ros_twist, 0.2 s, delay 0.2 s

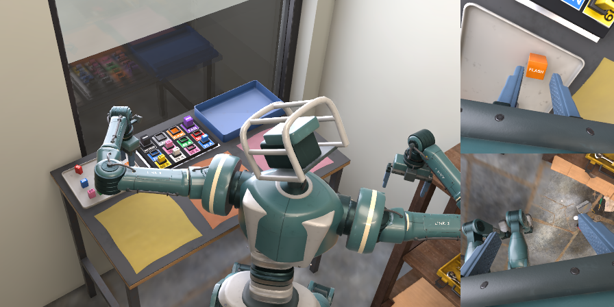R 327 -321 153, 0 0 -100, -1 -100 0, 110. L 223 619 65, 0 -1 -100, -42 -91 1, 38. Base. Camera -1021 -112 1493, 69 19 -70, 30 -95 3

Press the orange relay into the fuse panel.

right_twist: {linear: {x: 0.000, y: 0.000, z: 0.000}, angular: {x: 0.00, y: 0.00, z: 0.00}}
right_gripper: {position: 0.110}
left_twist: {linear: {x: 0.000, y: 0.003, z: -0.052}, angular: {x: 0.01, y: -0.03, z: 0.00}}
left_gripper: {position: 0.038}
cmd_vel: {linear: {x: 0.000, y: 0.000}, angular: {z: 0.00}}
